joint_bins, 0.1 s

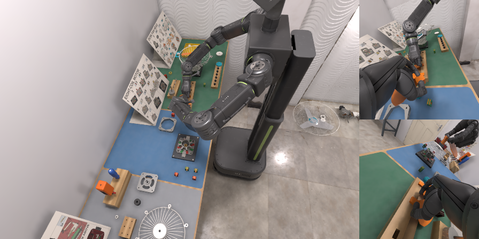R joints 50 28 -83 77 94 -48 -60, 447 -31 55, -7 2 -100, -6 100 2, 13, tips 14 21 90, 14 57 91, 5 37 63, -8 34 55, -18 32 50. L joints 72 57 -103 103 121 -38 -39, 407 138 168, -34 -20 -92, -41 91 -5, 6, tips 15 -26 90, 15 -50 91, 5 -38 52, -9 -36 47, -18 -35 42. Torso joints 861. Base. Camera 193 882 1127, 21 -53 -82, -97 -23 -9

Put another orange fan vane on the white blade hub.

128 128 128 128 128 128 128 42 128 128 128 128 128 128 128 128 128 128 128 128 128 128 128 128 128 128 128 128 128 128 0 128 128 128 128 128 128 128 128 128 128 128 128 128 128 128 128 128 128 128
